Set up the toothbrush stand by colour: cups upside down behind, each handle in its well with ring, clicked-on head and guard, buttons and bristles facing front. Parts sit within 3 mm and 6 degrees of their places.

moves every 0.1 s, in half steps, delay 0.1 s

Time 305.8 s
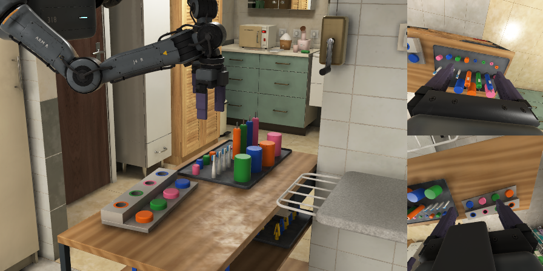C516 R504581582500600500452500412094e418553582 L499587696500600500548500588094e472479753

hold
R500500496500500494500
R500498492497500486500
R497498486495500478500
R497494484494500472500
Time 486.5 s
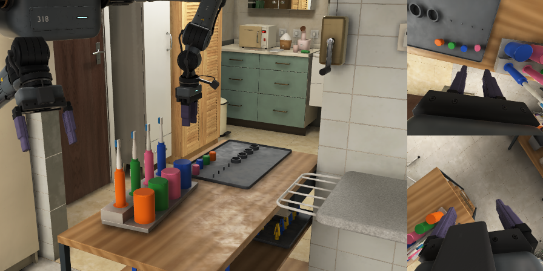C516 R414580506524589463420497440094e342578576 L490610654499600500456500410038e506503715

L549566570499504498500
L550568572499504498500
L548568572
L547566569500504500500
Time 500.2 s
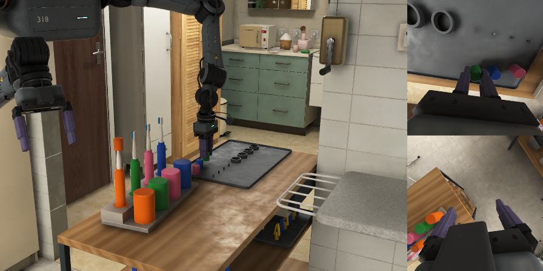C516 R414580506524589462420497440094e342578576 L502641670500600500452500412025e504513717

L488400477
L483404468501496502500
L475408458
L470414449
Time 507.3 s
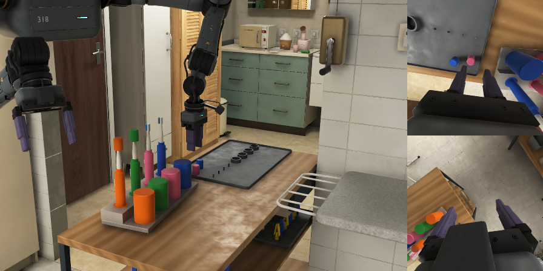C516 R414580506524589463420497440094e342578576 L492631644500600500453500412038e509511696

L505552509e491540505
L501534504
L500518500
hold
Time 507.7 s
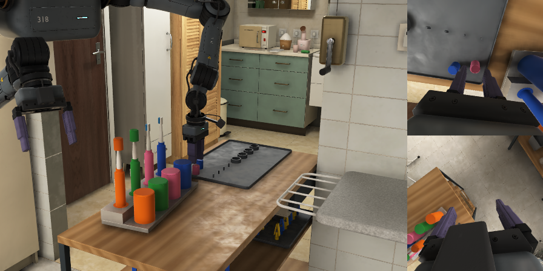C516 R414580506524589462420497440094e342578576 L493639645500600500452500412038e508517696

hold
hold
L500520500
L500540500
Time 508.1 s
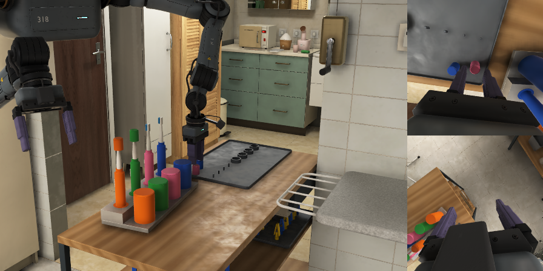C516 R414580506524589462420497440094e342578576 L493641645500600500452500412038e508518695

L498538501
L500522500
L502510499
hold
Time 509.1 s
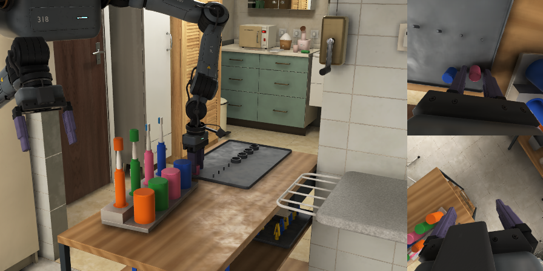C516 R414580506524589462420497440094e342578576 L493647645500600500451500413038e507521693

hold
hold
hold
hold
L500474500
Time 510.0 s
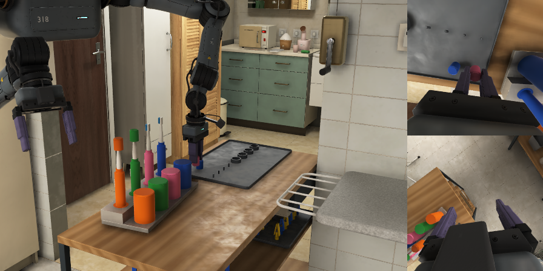C516 R414580506524589463420497440094e342578576 L492633645500600500453500412025e508513699

L492400488500496500500e504454518
L486402484501496502500e504454505
L484404478501496502500e504458499
L479408469502496499500
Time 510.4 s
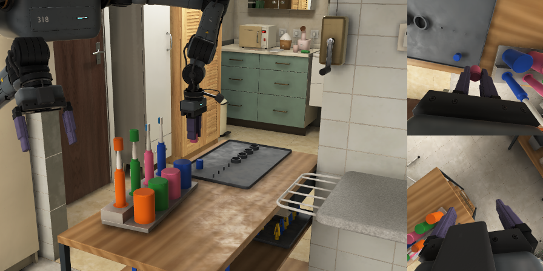C516 R414580506524589462420497440094e342578576 L490611642500600500455499411025e509503702

L470412462
L464418451500498500500
Re500502500 L460430444501496502500e507456434
L453444436501496502500e501450411
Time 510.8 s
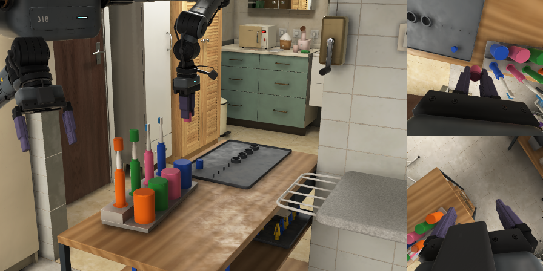C516 R414580506524589462420497440094e342578576 L483593633500600500458500409025e511495692

L446454430500496500500e495448400
L441466425e486454391
L441474421501498502500e480468393
L441478421501496502500e477480400
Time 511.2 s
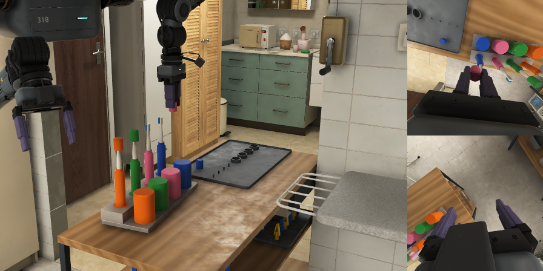C516 R414580506524589462420497440094e342579576 L472583617500600500460500408025e508485670

L442480423500496500500e466468400
L451486436e466470419
L465492453500498500500e475486445
L477500470
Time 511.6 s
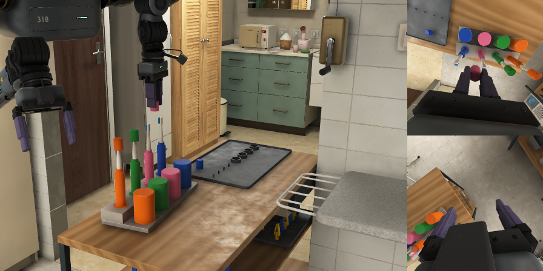C516 R414580506524589462420497440094e342579576 L460580602500600501462501407025e502480652

L487506481
L493506492498500501500
hold
hold
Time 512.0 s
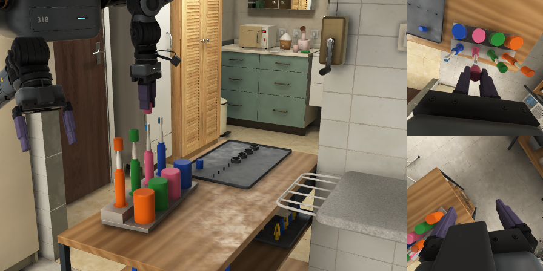C516 R414580506524589462420497440094e342578576 L457580598500600500463500407025e501481649

hold
L501516502
L501530502
L498536501
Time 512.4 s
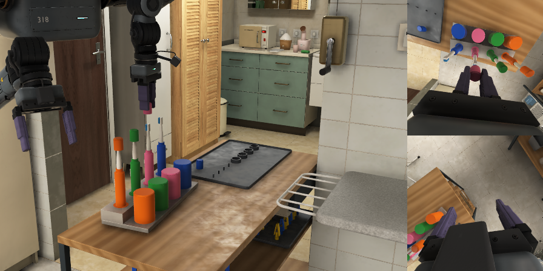C516 R414580506524589462420497440094e342578576 L458583599500600500463500407025e501483649

L500532500
L500528500
L500524500
L500526500
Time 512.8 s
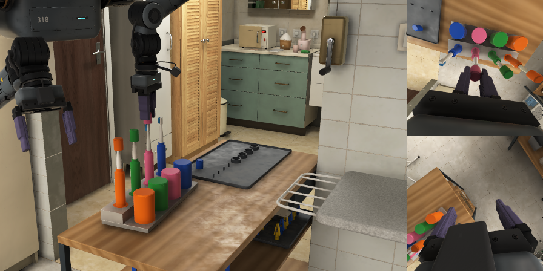C516 R414580506524589462420497440094e342578576 L458590598500600500463500407025e501487647

L502526499
L502524499
L502518499
L502510499
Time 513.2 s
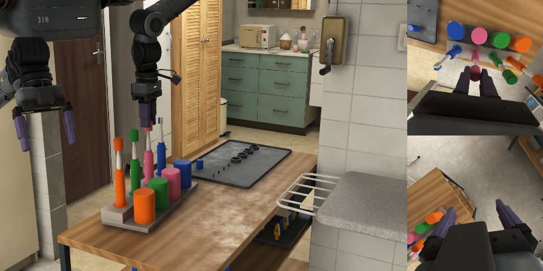C516 R414580506524589462420497440094e342578576 L458594598500600500463500407025e501490647

hold
hold
L500500500500500500513
hold
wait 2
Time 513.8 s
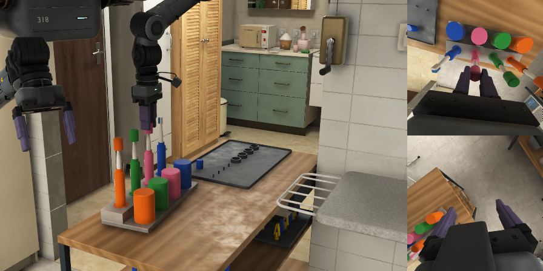C516 R414580506524589462420497440094e342578576 L458596598500600500463500407029e501491646

hold
hold
L500496500
L500474500e499476503
L506448498500502500500
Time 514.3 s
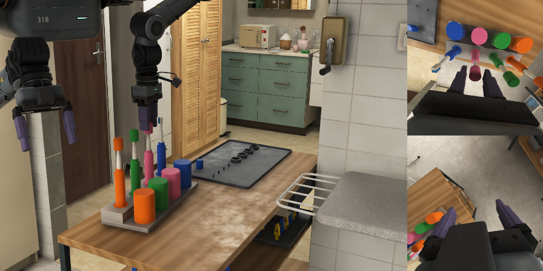C516 R414580506524589462420497440094e342579576 L458595598500600500463500407038e501489647

L524428496
L541426497500504500500
L565460503
L577502514
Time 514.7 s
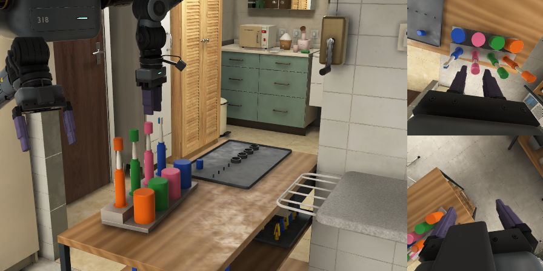C516 R414580506524589462420497440094e342579576 L464580598500600499460499408038e503481654

L570536537503502501500
L553554556500504500500e523522555
L542564566500504500500
L535566571500504500500
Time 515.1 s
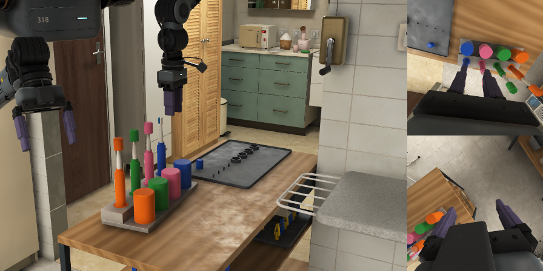C516 R414580506524589462420497440094e342578577 L478589607500600500459500409038e508485666

L529566573
L526564571499502498500e513544563
Re499502496 L525566572500504500500e509552571
L525568574500504500500e506548572
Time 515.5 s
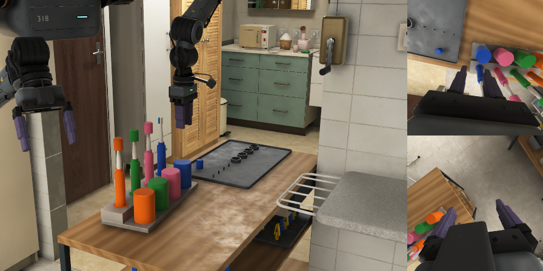C516 R414580506524589462420497440094e342577577 L485603623500600500457500410038e511495681

L523568574e501552576
L523564573499502498500e495546573
L523566573500504500500e490544571
L521568573e487542566
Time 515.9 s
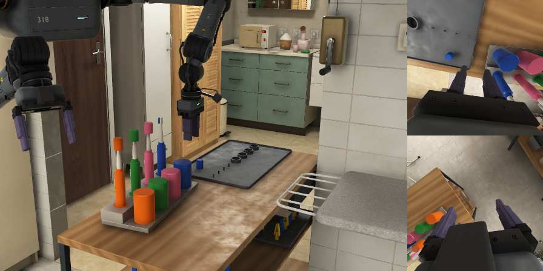C516 R414580506524589462420497440094e342578576 L490618639500600500454500411038e510506696

L522568571500502500500
L521566567499502498500
L519556555499502498500e485528543
L512544540500502500500e488526532
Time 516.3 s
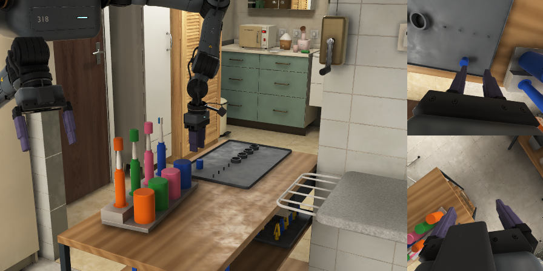C516 R414580506524589463420497440094e342578576 L495633654500600501453501412038e507513707

L506530523
L504518511
L502508506
hold
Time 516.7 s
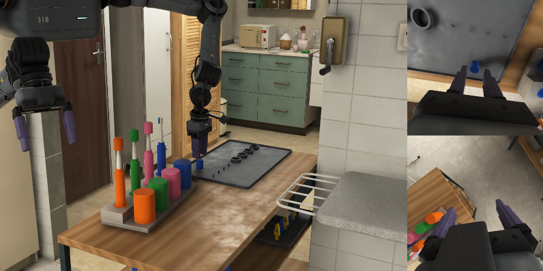C516 R414580506524589462420497440094e342578576 L496639659500600501452500412038e506515709

hold
hold
L499522498
L499542498
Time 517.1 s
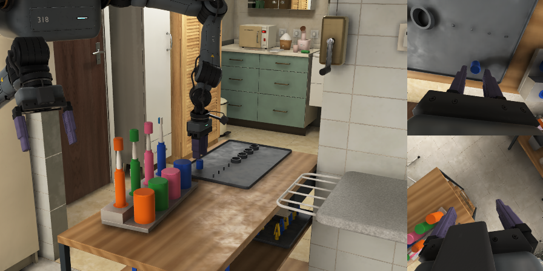C516 R414580506524589462420497440094e342578576 L496641659500600501452501412038e506516708

L497538499
L500522500
L500510500
hold
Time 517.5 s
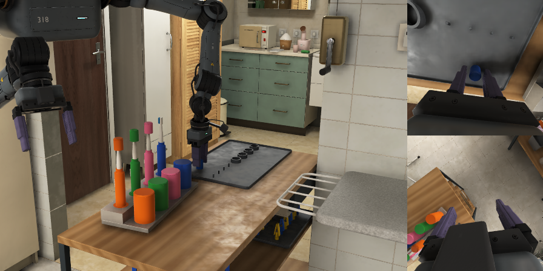C516 R414580506524589462420497440094e342578576 L496647659500600501452501412038e506519706

L500500500
hold
L500500500498500501485
L500500500
hold
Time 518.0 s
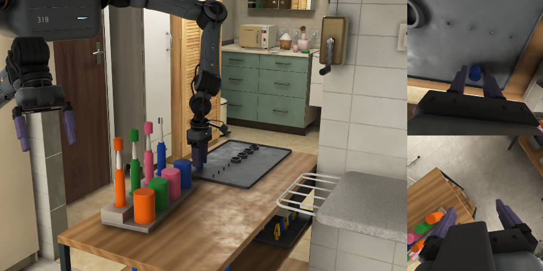C516 R414580506524589462420497440094e342578576 L496647659500600500452500412038e506519706

hold
hold
hold
hold
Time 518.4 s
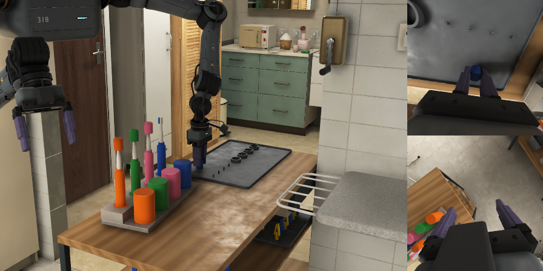C516 R414580506524589462420497440094e342578576 L496647659500600500452500412025e506519706

hold
L499472498
L496442495500498500500
L490420482500496500500
L476410468502496499500e508462504
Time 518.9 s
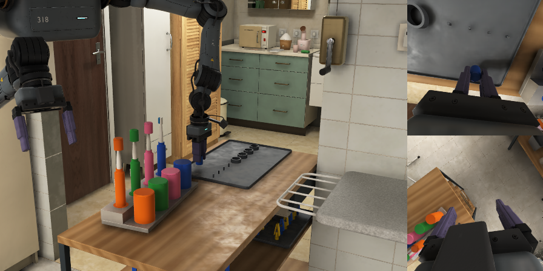C516 R414580506524589463420497440094e342578576 L495638658500600500453500412025e506514710

L469406458502496499500e510464486
L464410451500496500500
L461414448501496502500
L458416445501496502500
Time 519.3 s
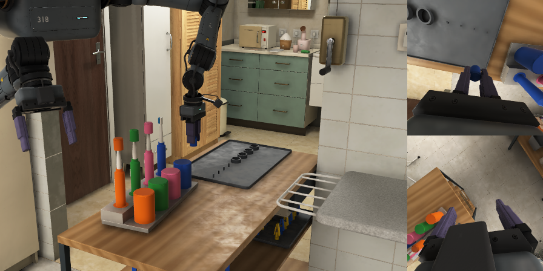C516 R414580506524589463420497440094e342578576 L488618649500600500456500410025e508507706

L459416442500494500500
L457418443e512470437
L457420443502496499500e513458426
Re499500498 L457420441503496501500e508444417
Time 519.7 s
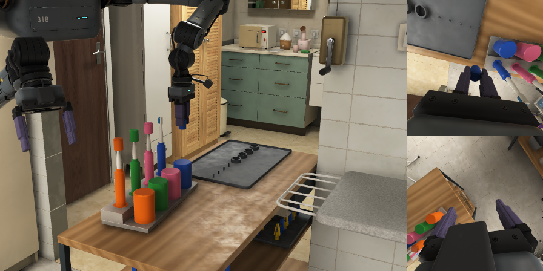C516 R414580506524589462420497440094e342578576 L479600636500600500459500409025e511500693

L454422440501496502500e500430413
L457426441500496500500e492426416
L462442450500496500500e489430430
L470462462e486448446
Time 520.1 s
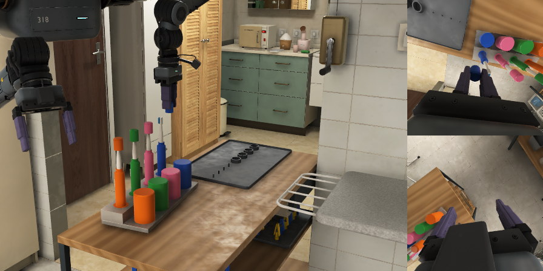C516 R414580506524589462420497440094e342578576 L469583623500600500462500408025e509485675

L481484475501498502500e490476465
L489500485
L493504492
hold
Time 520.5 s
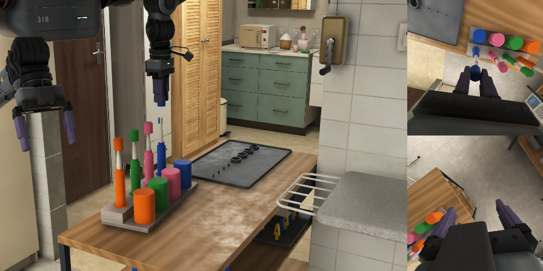C516 R414580506524589462420497440094e342578576 L466580618500600500463500407025e508482670

hold
hold
L500518500
L500534500
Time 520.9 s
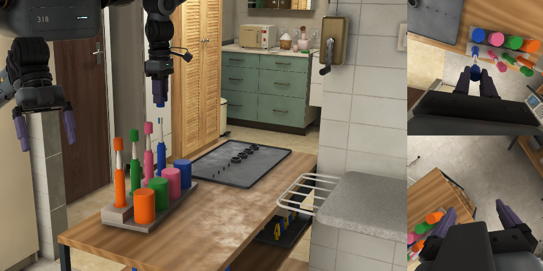C516 R414580506524589462420497440094e342578576 L465582618500600500463500407025e508483670

L498536501
L500532500
L500528500
L500524500
